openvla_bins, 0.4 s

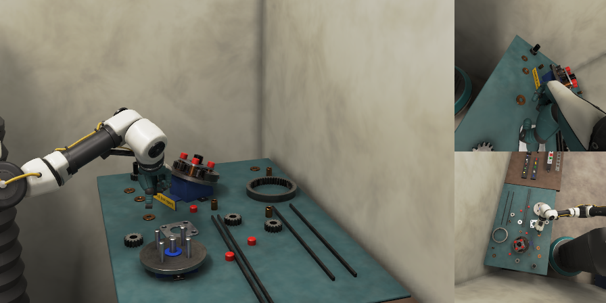R -190 130 1414, 4 95 30, -5 -30 95, 25, tips 16 19 106, 16 75 108, 6 44 74, -10 40 66, -22 39 60. Base. Camera 1491, -1 -94 -33

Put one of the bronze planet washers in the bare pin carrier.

120 137 156 127 127 131 68 128 128 128 128 128 128 128 128 128 128 128 128 128 128 128 128 128 128
